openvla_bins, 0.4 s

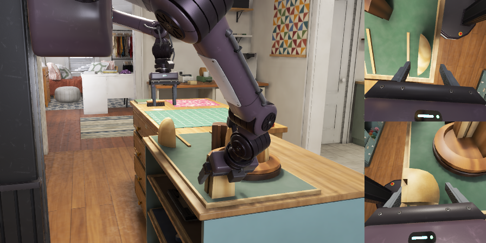R 101 148 899, -21 51 83, 96 -6 28, 97. L -72 -76 1360, 3 100 9, -96 6 -28, 71. Base. Camera 382, 1 -98 -20

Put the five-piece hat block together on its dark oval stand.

128 131 129 128 128 128 179 128 128 128 128 128 128 166 128 128 128
